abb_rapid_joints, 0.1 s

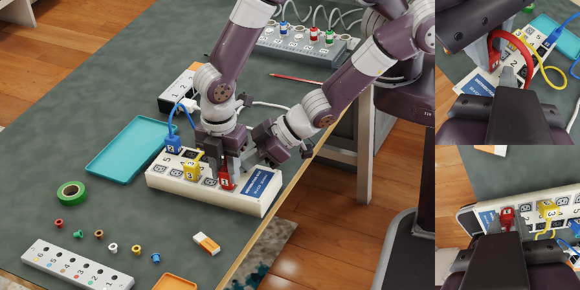R joints 42 29 20 94 0 38 -36, 367 -461 87, 1 0 -100, -10 -100 0, 29. L joints -70 66 8 64 23 -14 -18, 323 -459 63, 38 -74 -56, -89 -46 1, 0. Torso joints 581. Camera 1371 26 1077, -69 -34 -63, -36 93 -11
T_ROB_R: MoveAbsJ [41.7,28.8,19.8,93.7,0.4,37.5,-36.4], vmax, fine, tool0;
T_ROB_R: g_MoveTo 28.9;
T_ROB_L: MoveAbsJ [-69.6,65.7,7.6,63.9,23.3,-14.1,-18.4], vmax, fine, tool0;
T_ROB_L: g_MoveTo 0.0;
Set_torso [581.1];

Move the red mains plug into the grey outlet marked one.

T_ROB_R: MoveAbsJ [41.7,30.3,20.4,93.0,0.4,36.4,-36.5], vmax, fine, tool0;
T_ROB_R: g_MoveTo 0.1;
T_ROB_L: MoveAbsJ [-69.4,68.3,6.6,62.9,26.1,-11.5,-21.2], vmax, fine, tool0;
T_ROB_L: g_MoveTo 0.1;
Set_torso [579.7];
